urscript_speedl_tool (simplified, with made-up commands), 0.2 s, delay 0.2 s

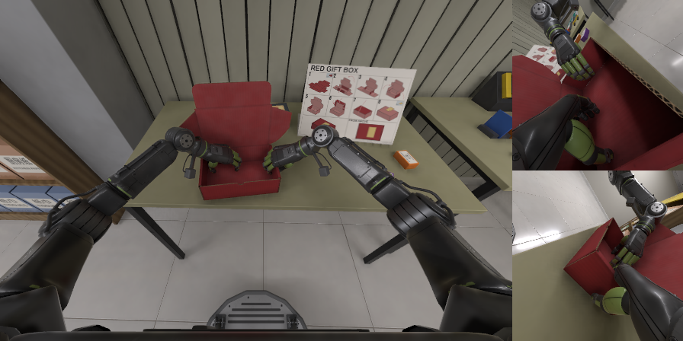R 79 531 462, -14 95 27, -98 -10 -15, 6, tips 18 52 122, 21 72 125, 4 74 124, -13 72 121, -27 74 109. L -120 530 469, -4 96 26, -99 1 -17, 70, tips 15 -4 125, 21 -89 125, 4 -89 125, -12 -89 122, -28 -91 108. Base. Head 0 49. Camera 1332, 0 75 66, 100 0 0

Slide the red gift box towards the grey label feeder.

right: speedl(in_tool([0.002, 0.012, -0.004, 0.00, 0.00, 0.00]), a=5)
right: rq_move(255)
right: set_thumb([0.000, 0.000, 0.000])
right: set_index([0.000, 0.000, 0.000])
right: set_middle([0.000, 0.000, 0.000])
right: set_ring([0.000, 0.000, 0.000])
right: set_little([0.000, 0.000, 0.000])
left: speedl(in_tool([0.002, 0.012, -0.003, 0.00, 0.00, 0.00]), a=5)
left: rq_move(70)
left: set_thumb([0.003, 0.003, -0.005])
left: set_index([0.000, 0.000, 0.000])
left: set_middle([0.000, 0.000, 0.000])
left: set_ring([0.000, 0.000, 0.000])
left: set_little([0.000, 0.000, 0.000])
set_base([-0.001, 0.002, 0.00])
set_head([0.00, 0.00])
